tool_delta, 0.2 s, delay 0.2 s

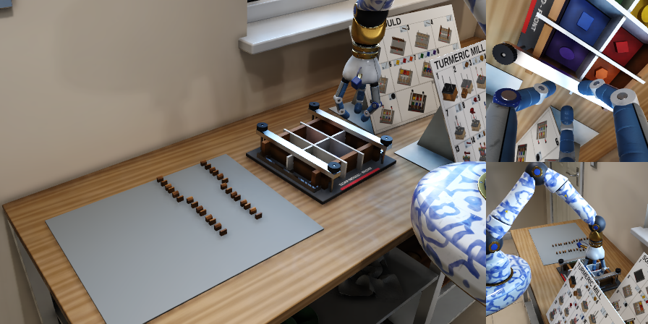R 284 548 1085, 0 100 0, -64 0 77, 34, tips 0 -25 147, 22 12 147, -22 13 147. Base. Camera 662, 0 54 84, 100 -1 0

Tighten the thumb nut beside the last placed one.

R500538501500500408500t500500499i500500500m500500500
